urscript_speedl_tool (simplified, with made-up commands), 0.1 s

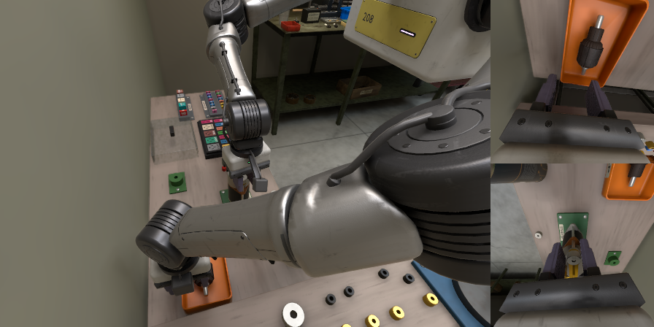R 10 426 389, 0 100 0, -90 0 -43, 28. L -100 489 183, 0 100 0, 97 0 23, 50. Base. Camera 591, 2 69 73, 100 -3 0

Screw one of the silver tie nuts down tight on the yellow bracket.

right: speedl(in_tool([-0.006, -0.024, -0.002, -0.02, 0.01, -1.99]), a=5)
right: rq_move(179)
left: speedl(in_tool([0.000, 0.000, 0.000, 0.00, 0.00, 0.00]), a=5)
left: rq_move(118)
set_base([0.000, 0.000, 0.00])
